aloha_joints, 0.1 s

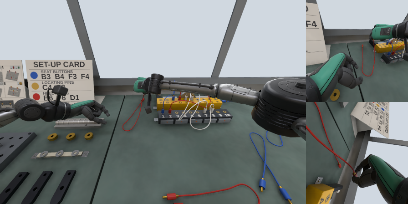R joints 106 19 -101 77 41 -39 -1, 733 12 123, 75 -29 -59, 35 94 -1, 3, tips 15 33 125, 16 58 126, 6 44 64, -10 41 57, -22 42 52. L joints 79 77 -72 115 90 -34 48, 544 183 102, 0 -67 -74, -100 1 0, 17, tips 15 -25 124, 15 -70 125, 6 -43 74, -10 -40 66, -21 -39 59. Torso joints 172. Base. Camera 190 -4 431, 82 -4 -58, -4 -100 1
[1.387, 1.344, -1.264, 2.004, 1.572, -0.600, 0.834, 0.18, 0.015, -0.025, 0.124, 0.015, -0.070, 0.125, 0.006, -0.043, 0.074, -0.010, -0.040, 0.066, -0.021, -0.039, 0.059, 1.857, 0.336, -1.757, 1.350, 0.722, -0.675, -0.012, 0.03, 0.015, 0.033, 0.125, 0.016, 0.058, 0.126, 0.006, 0.044, 0.064, -0.010, 0.041, 0.057, -0.022, 0.042, 0.052, 0.172, 0.000, 0.000, 0.000]

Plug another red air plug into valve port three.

[1.389, 1.345, -1.263, 2.005, 1.571, -0.601, 0.836, 0.18, 0.015, -0.025, 0.124, 0.015, -0.069, 0.125, 0.006, -0.044, 0.074, -0.010, -0.040, 0.066, -0.021, -0.040, 0.059, 1.930, 0.367, -1.738, 1.491, 0.694, -0.786, 0.035, 0.00, 0.017, 0.049, 0.120, 0.019, 0.044, 0.121, 0.006, 0.045, 0.063, -0.010, 0.042, 0.056, -0.022, 0.041, 0.051, 0.171, 0.000, 0.000, 0.000]
